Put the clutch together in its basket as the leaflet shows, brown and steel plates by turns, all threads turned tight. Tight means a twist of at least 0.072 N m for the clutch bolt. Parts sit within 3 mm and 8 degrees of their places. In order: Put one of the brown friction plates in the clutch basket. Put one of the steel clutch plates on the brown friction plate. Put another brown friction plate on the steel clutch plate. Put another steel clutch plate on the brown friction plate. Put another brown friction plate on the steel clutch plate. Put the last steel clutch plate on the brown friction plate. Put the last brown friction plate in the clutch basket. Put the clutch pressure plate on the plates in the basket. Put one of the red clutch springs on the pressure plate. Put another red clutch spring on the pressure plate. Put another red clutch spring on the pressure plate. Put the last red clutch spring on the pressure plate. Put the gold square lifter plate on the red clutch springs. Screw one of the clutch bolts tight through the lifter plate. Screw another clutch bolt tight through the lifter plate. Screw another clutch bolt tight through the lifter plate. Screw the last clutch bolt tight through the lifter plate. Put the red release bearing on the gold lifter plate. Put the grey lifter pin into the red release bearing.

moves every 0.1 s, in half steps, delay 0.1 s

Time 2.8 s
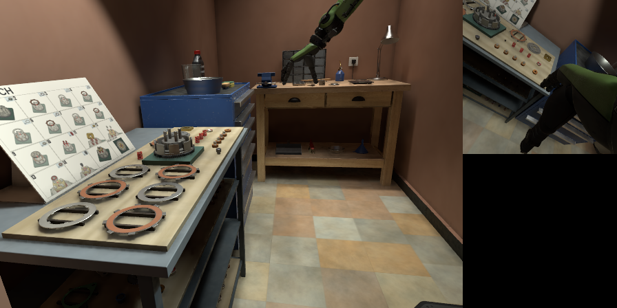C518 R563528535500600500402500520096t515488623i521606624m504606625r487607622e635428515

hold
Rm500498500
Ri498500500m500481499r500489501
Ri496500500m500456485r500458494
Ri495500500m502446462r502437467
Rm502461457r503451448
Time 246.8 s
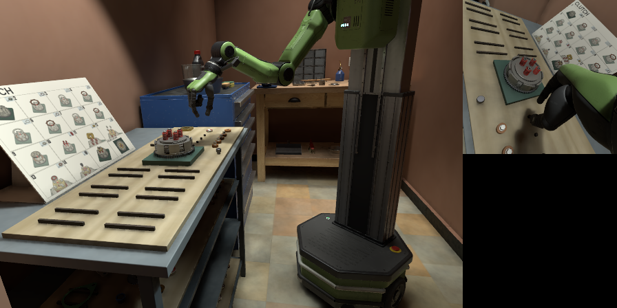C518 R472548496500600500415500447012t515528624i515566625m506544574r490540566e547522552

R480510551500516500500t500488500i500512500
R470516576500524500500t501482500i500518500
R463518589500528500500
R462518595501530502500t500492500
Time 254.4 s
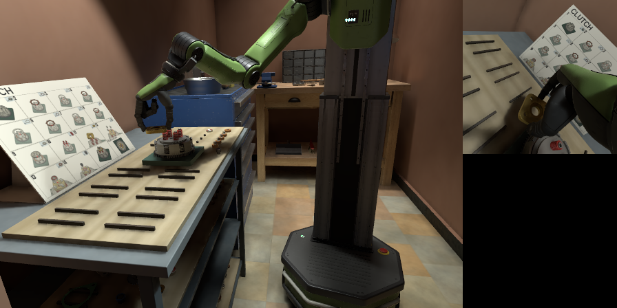C518 R445546442497600501402497478033t514512624i516575626m506545563r490543556e510517508

R502498506500502500500 B500500500
R505498525500510500500
R509500548498518501500
R511500569498528501500
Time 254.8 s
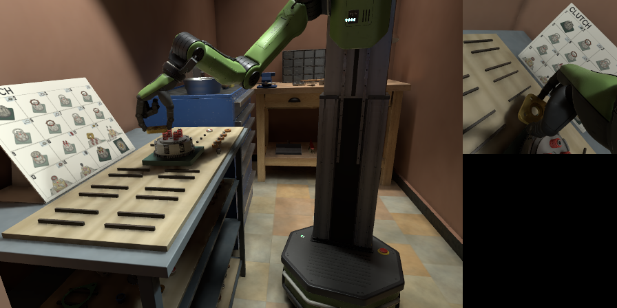C518 R446546444497600501402497481033t514512624i516575626m506545563r490543556e510517509

R515500579500534500500
R515500579501534502500
R514502572501534502500
R510510552500526500500
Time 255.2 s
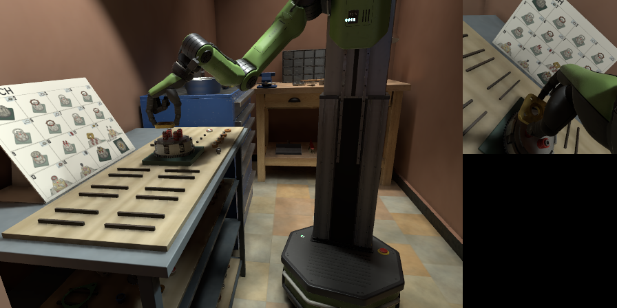C518 R448546460496600501400496504033t514512624i516575626m506545563r490543556e508520522

R504516533500516500500
R501512517
hold
R501498502500500500500
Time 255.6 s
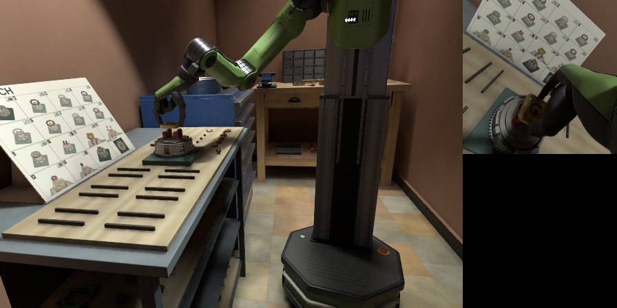C518 R450549468496600501402495517033t514512624i516575626m506545563r490543556e508521528

hold
R502500499
R502508499
R502514499499502498500
R501512502t500522497
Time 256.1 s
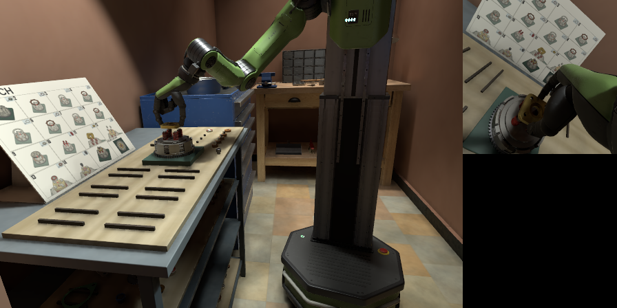C518 R450549468496600501402495517033t514512624i516575626m506545563r490543556e508521528

hold
hold
hold
R500500500
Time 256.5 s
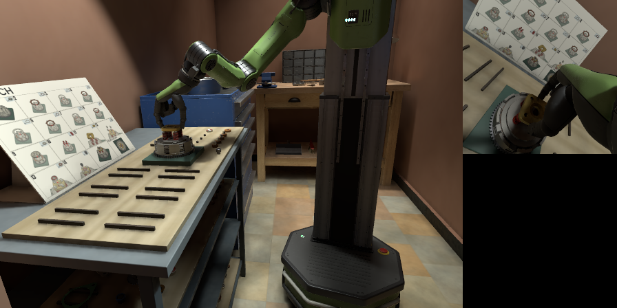C518 R450551468496600501402496518033t513512624i516575626m506545563r490543556e509521528

R499502498t503523497
R500504500502502499500
hold
R502502499500500500500
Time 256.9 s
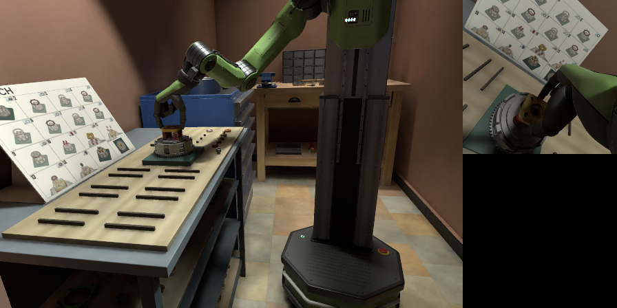C518 R450551468497600501402497519033t513512624i516575626m506545563r490543556e509521528

R500504500
hold
hold
R500502500500502500500
R497502500
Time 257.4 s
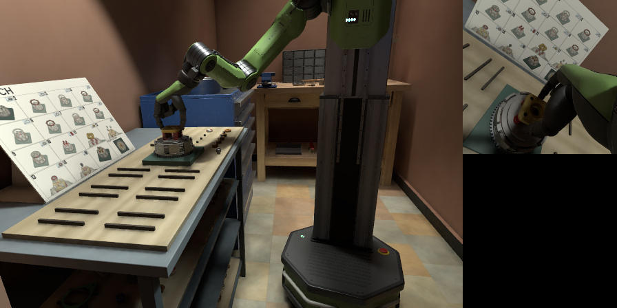C518 R450552468497600501402497519033t514512624i516575626m506545563r490543556e509521528

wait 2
R500500500500500500500t501517498i501485497
Rt500506500i500495499
Rt500499500i500501500
Rt500498500i500502500
Rt500497500i500503500
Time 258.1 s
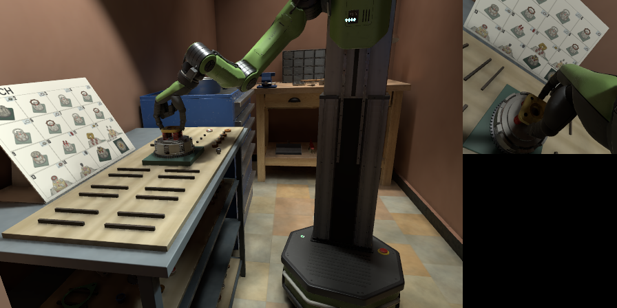C518 R450552468497600501402497520036t514510625i515576626m506545563r490543556e509521527

Rt500496500i500504500
Rt501497500i500506500m500499505r500498504
Rt501501500m500498507r500497506
Rt501503500m500499507r500498507
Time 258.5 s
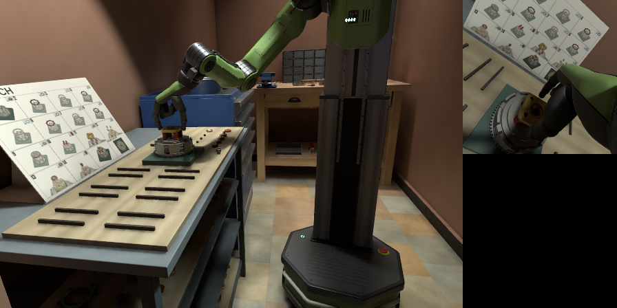C518 R450552468497600501402497520042t514506625i515582626m506544566r490541558e509521528

Rm500500506r500500506
R500498500
R500486500500504500500t500501500r500500502
R500474500500508500500m500500501
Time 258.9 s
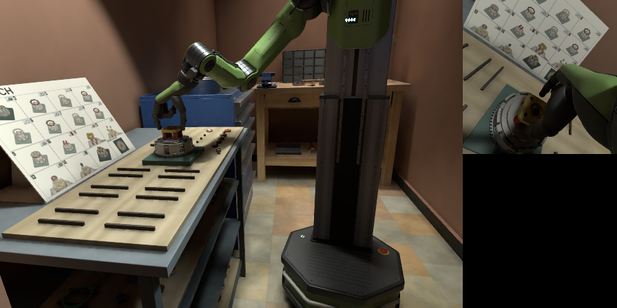C518 R450552468497600501402497520040t515509625i515583626m506543573r490541565e509521528

R500470500499508498500t500501500
R500472500500508500500
hold
R500494500500502500500
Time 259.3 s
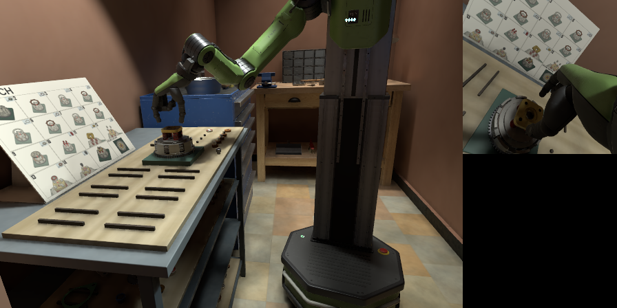C518 R450546468498600500403498526039t515509625i515583626m506543574r490540566e507520526

hold
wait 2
Rt500498500i499504500
Rt500492501i499511501
Rt500484500i500517499
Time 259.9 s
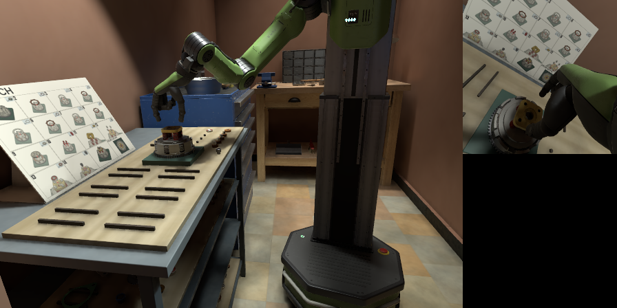C518 R450545468498600500403498526040t515509625i515584626m506543574r490540566e507519525

Rt501482498i501516497
Rt501487498i501511498
Rt500493498
hold
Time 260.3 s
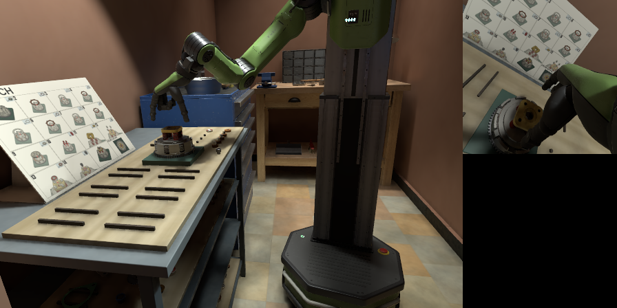C518 R450546468498600500403498526069t515490624i515604624m506543574r490540566e507519525

hold
hold
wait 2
R504500499500498500500t500503501i500498501
R527500495500492500500t500515502i500485502
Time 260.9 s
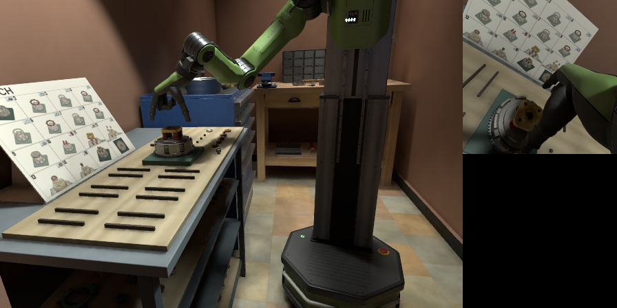C518 R450546468498600500403498526072t515487623i515606624m506543574r490540566e507519525

R553500489500484500500t500517500i500483499
R575500486500474500500t500514496i500487496
R588500483502468499500t500510490i500489485
R588500480500466497500t501511484i501489484
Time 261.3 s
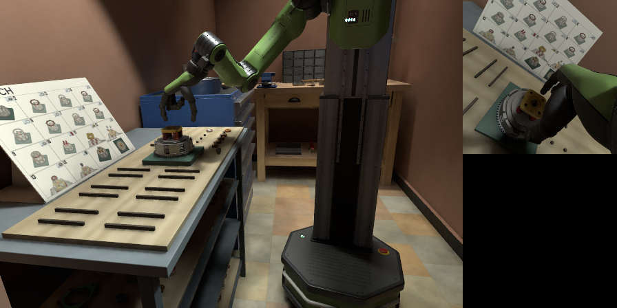C518 R460546466497600500401497514046t515505623i516588623m506543574r490540566e511523528

R583500480500466497500t501510487i501490489
R577502482500466497500t501512492i501490496
R572502483500466497500t501510497i501489499
R559500486499472498500t501510499i501495500
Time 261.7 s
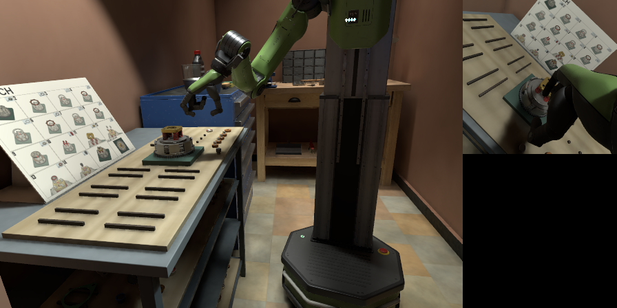C518 R478546462499600500401499489025t516518607i517574608m506543574r490540566e518529531

R542500491499482498500i501495500
R520502493502490499500t500502498i501493497m500500499r500500499
Rt500497500i500498500m500500501r500500501
R500500497500500500500t500500501m500500501r500500501
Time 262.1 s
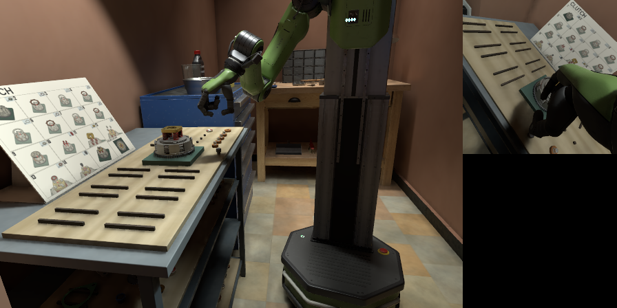C518 R487546460499600500404499474011t517528606i518565607m506543574r490540565e522532532

R500500500t500505499i501495499m500501500r500501500
Rt500502500i500500501m500501500r499500500 B500500499
Rt500501500r500499500 B498500492
Rt500499501i499503501r500500501 B495500478
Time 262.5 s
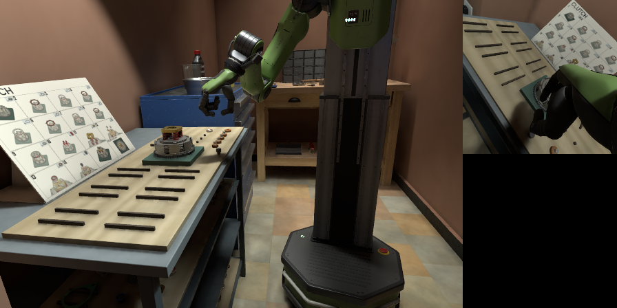C518 R487546460499600500404499473008t517530605i518562607m506544574r490541566e522532532

B492500461
R501498504 B489501448
R501498504 B487501438
B486501433
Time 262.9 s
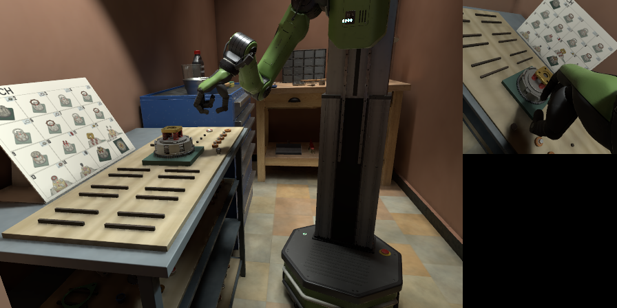C518 R481546477499600500401499484010t517529606i518565608m506544574r490540567e524532544

R501500502r500500499 B486501431
B486501432
B486501437
B488501447
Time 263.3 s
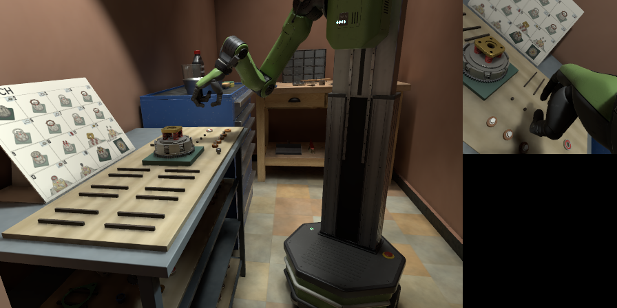C518 R476546511499600500400499504010t517529606i518565608m506544574r490541566e532532568

B491500460
R499500496 B495500474
hold
hold
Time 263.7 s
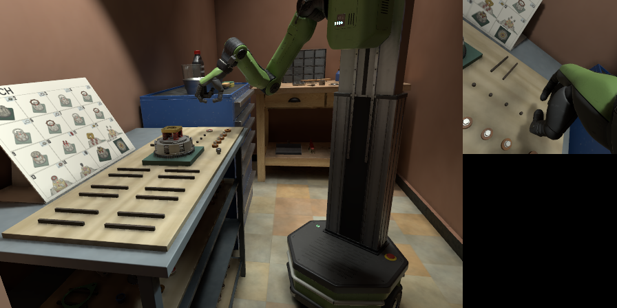C518 R476546533499600500401499517010t517529606i518565608m506544574r490541566e539532582

R499500498
hold
hold
hold
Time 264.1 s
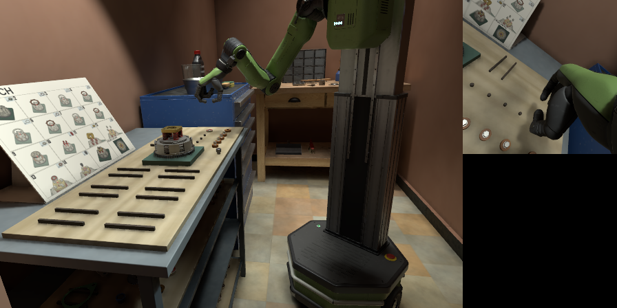C518 R476546533499600500402499517010t517529606i518565608m506544574r490541566e539532582

hold
R503506485500490500500
R504512468500480500500
R507518452500472500500
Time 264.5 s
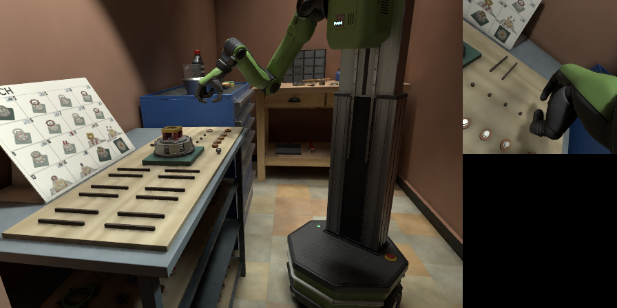C518 R476546532499600500401499515010t517529606i518565608m506544574r490541566e539533581

R508522441500466500500
R510526434500464500500
R509528430499464498500
R510530426499464498500
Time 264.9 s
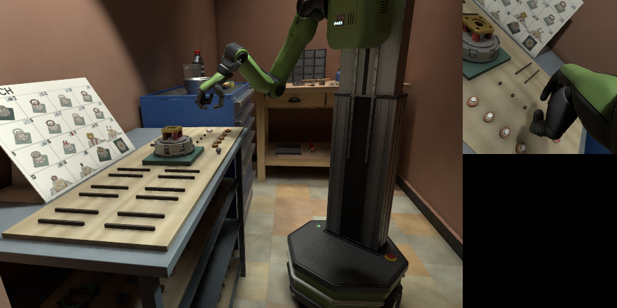C518 R477551520500600500400500491010t517529606i518565608m506544574r490541566e544536574

R512532422498464501500
R512536419498464501500
R511542420500466500500
R508546441500476500500
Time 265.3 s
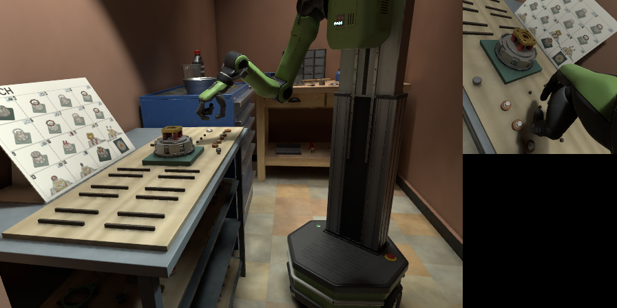C518 R479558503500600500407500464011t517529606i518565608m506544574r490541566e549539561

R505542469498486501500
R504526489
hold
hold
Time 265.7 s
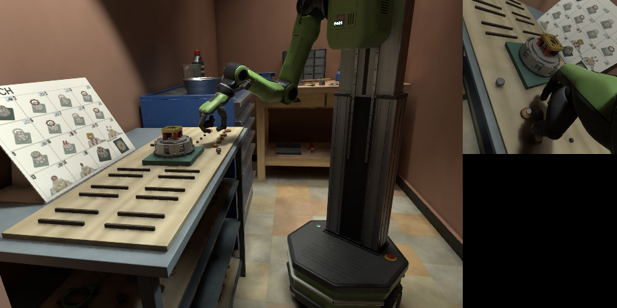C518 R480566495499600500412500453011t517529606i518565608m506544574r490541566e552540556

hold
R497524497
R498548494502498499500
R500550497
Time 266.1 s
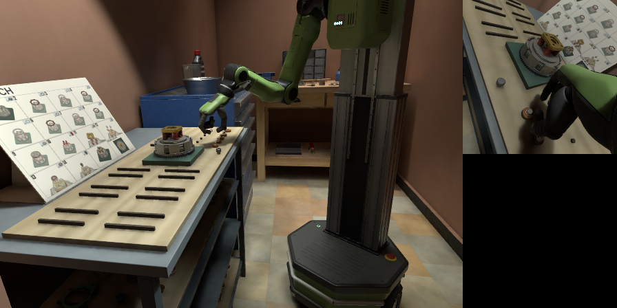C518 R480568495499600500412499453011t517529606i518565608m506544574r490541566e553540556

R500538500500498500500
R500520500
R500506500
hold
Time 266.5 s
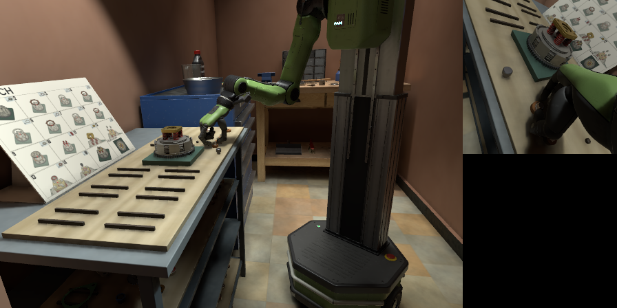C518 R480577494500600500413500451011t517529606i518565608m506544574r490541566e554541556

hold
Rt500505500i500495500
hold
Ri501495500
Rt500502500i501495500
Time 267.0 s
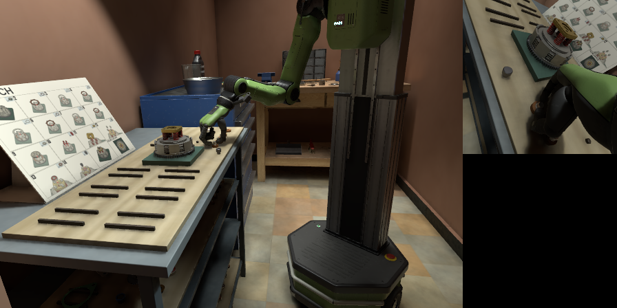C518 R480577494500600500413500451005t517533606i518561608m506544574r490541566e554541556

Ri500499500
Ri500500499
Rt500500499i500497498
Rt501502498i501494497m500500497r500500497
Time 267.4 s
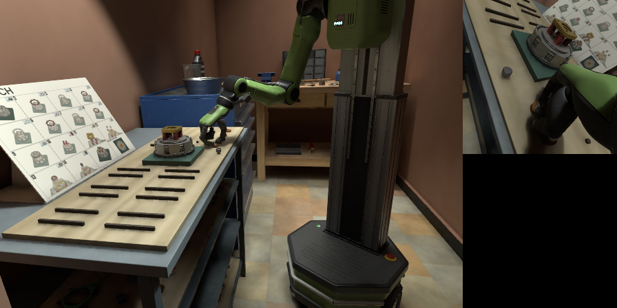C518 R480577494500600500413500451003t517534607i518560608m506544574r490541566e554541556

Rt501504497i502492496
Rm500500497r500500497
Ri501492496m500500497r500500497
Rt500504499m500500497
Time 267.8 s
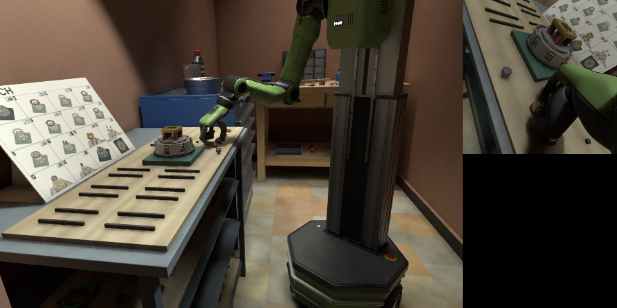C518 R480577494500600500413500452003t518535605i519560608m506544571r490541562e554541556

Ri501492496m500500497r500500497
Rt500505498i501495498m500500497r500501497
Rm500500497
Rm500500497r500501498
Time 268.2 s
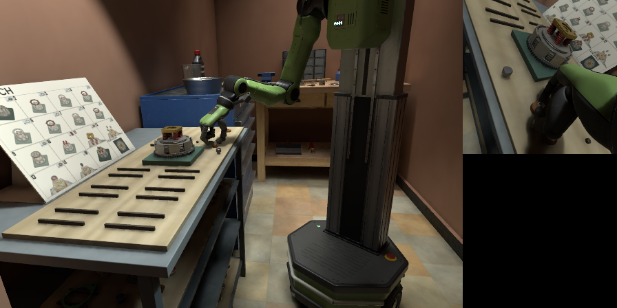C518 R480577494500600500413500451001t518534606i519557607m506544567r490541558e554541556

R499490498m500500497r500501498
R499472498500502500500
R491448492
R480426483500502500500
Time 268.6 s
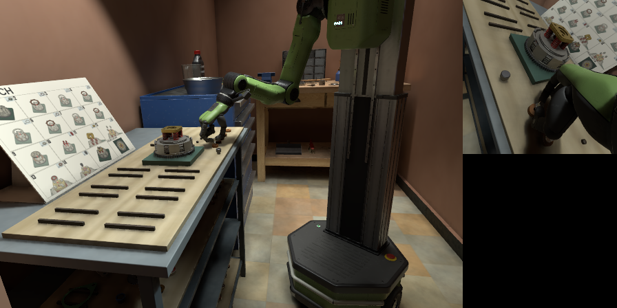C518 R480573494500600500412500452001t518535606i519557607m506544563r490542556e553541556

R470412473500502500500
R463408469
R454418461
R443436451
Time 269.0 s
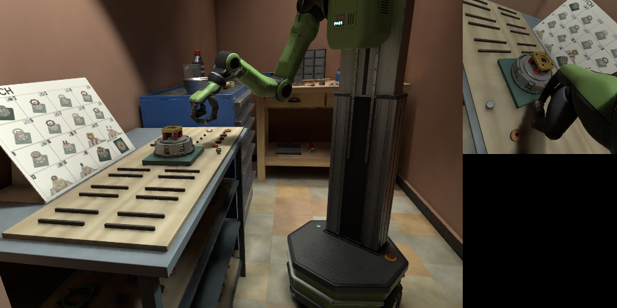C518 R473554488500600500412500453001t518535606i519557607m506544563r490542556e544536548

R431460440500498500500
R423482434500496500500
R422496435500494500500
R424502436498494501500
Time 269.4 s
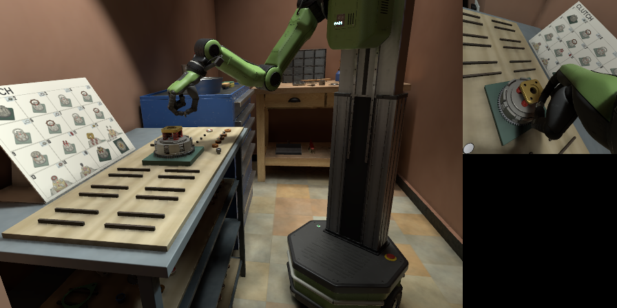C518 R457547475501600500413501451001t518535606i519557607m506544563r490542556e532524535

R435506445498496501500
R455514462498496501500
R475516479
R489510493
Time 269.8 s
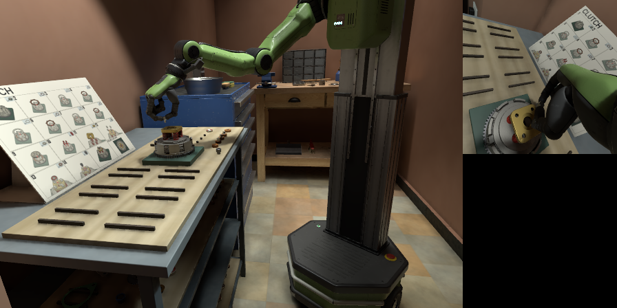C518 R445548465501600501414501448001t518535606i519557607m506544563r490542556e522509524

R497504500
hold
hold
hold
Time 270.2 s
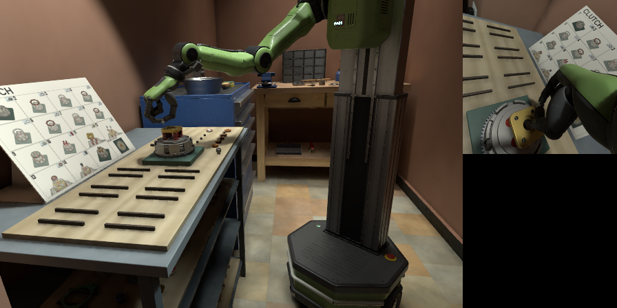C518 R444549465500600500414500448001t518535606i519557607m506544563r490542556e522507524

R500510500
R500520500
R500520500
R500514500
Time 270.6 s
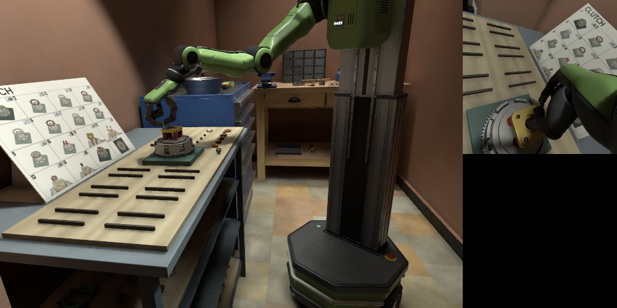C518 R444552465500600500414500448001t518535606i519557607m506544563r490542556e522507524

R502508499
hold
hold
hold
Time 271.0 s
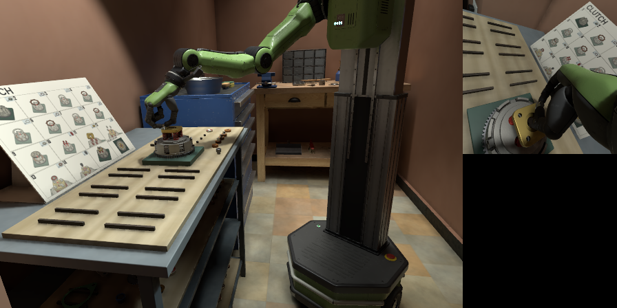C518 R445553464500600500414500448001t518535606i519557607m506544563r490542556e522508524

R500498500t501504498i501496498m500501500r500501500
R502498499t500501499i500499499m500501500r500501500
R502498499t500499500i500501500m500499500r500499500
Rt500498500i500502500m500499500r500499500
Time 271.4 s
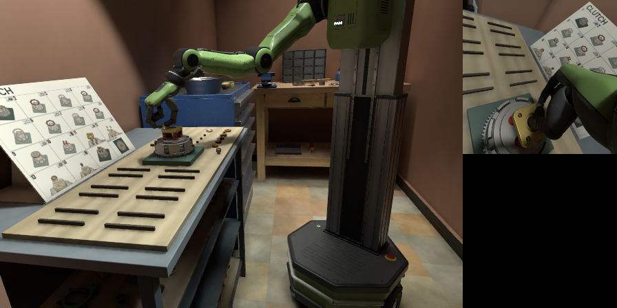C518 R445553464500600500414500448002t518535606i519557607m506545563r490543556e522508524

Rt500497500i500503500
hold
Ri499503500m500500501r500500501
Ri500496500m500500511r500498510
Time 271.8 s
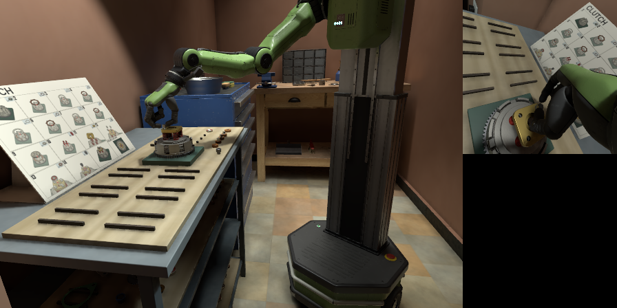C518 R445553464500600500414500448006t518531606i519560607m506544563r490542556e522508524

hold
hold
Ri501495500
hold
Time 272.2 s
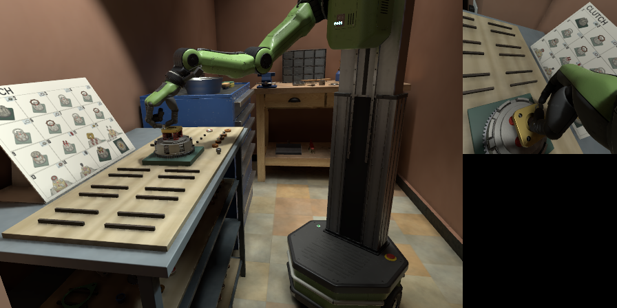C518 R445553464500600500414500448004t518531606i519556608m506544574r490540566e522508524

Rt500500501i500495500
Rt500502500i500499499
Rt500505498i500497497m500500497r500500497
Rt500508497i501495496
Rm500500497r500500497
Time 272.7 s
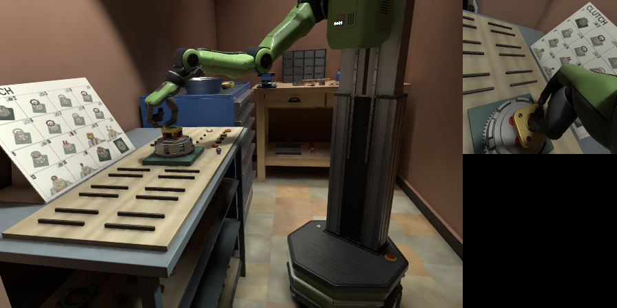C518 R445553464500600500414500448001t518533606i519554608m506544572r490540564e522508524

Rt500505497m500500497r500500497
Rm500500497
Rm500500497r500500497
hold
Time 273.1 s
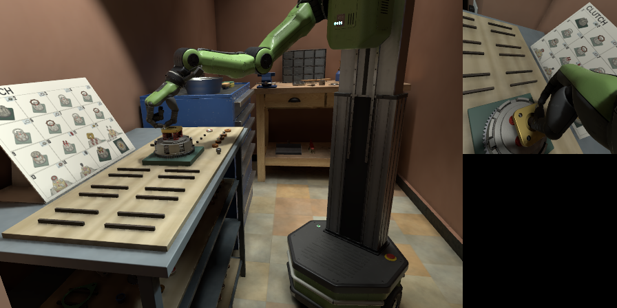C518 R445553464500600500415500448001t518534606i519554608m507544568r490540561e522508524

Rm500500497r500501497
hold
Rm500500497r500501498
hold
Rm500501498r500501499
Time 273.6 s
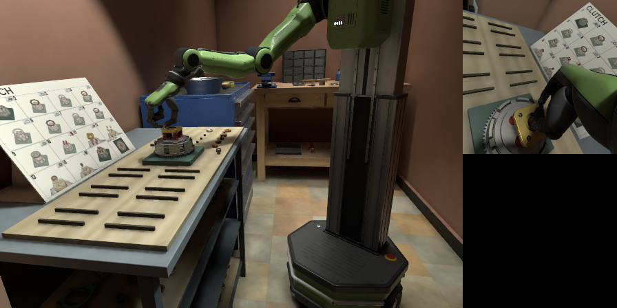C518 R445553464500600500415500448001t518534606i519554608m507544564r490541557e522508524

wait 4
Rt501504498i501497498m500500501r500500501
Rt500498500i500504500m500500502r500499502
Rt499498500i501505500m500500503r500499503
Rt496499500i504503500m500500503
Rt493501500i507500500r500500502
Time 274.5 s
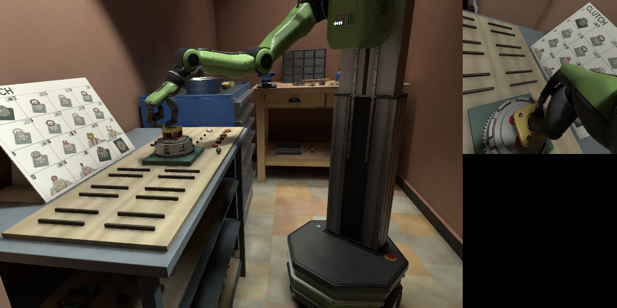C518 R445553464500600500415500448004t518532607i519558608m507545565r490541559e522508524

Rt491502500i507497500m500500502
Rt494503499i504496500r500500502
Rt499505499i499495499
Rt505508498i496492497m500500501
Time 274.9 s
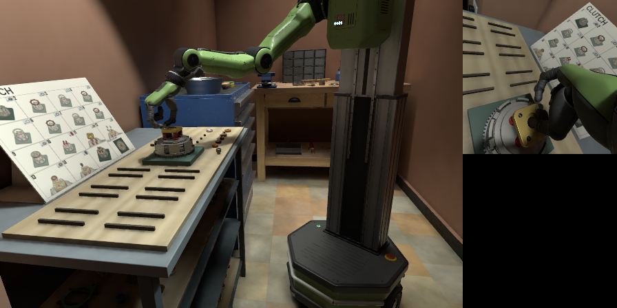C518 R445553464500600500415500448002t509533607i527556608m507545568r490541561e522508524

Rt507509497i495491496
Rt507506498
Rm500500501r500500501
Rt507506497
